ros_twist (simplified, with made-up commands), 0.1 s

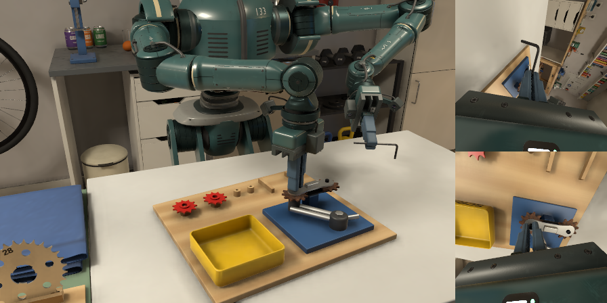R 568 -47 892, 0 0 -100, -53 85 0, 7. L 515 160 926, 80 -35 -49, 45 -19 87, 3. Base. Camera 1187 -393 1271, -87 29 -41, 32 95 -1

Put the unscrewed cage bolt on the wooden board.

right_twist: {linear: {x: -0.002, y: 0.000, z: 0.033}, angular: {x: 0.00, y: 0.00, z: 0.00}}
right_gripper: {position: 0.000}
left_twist: {linear: {x: 0.000, y: 0.000, z: 0.000}, angular: {x: 0.00, y: 0.00, z: 0.00}}
left_gripper: {position: 0.000}
cmd_vel: {linear: {x: 0.000, y: 0.000}, angular: {z: 0.00}}
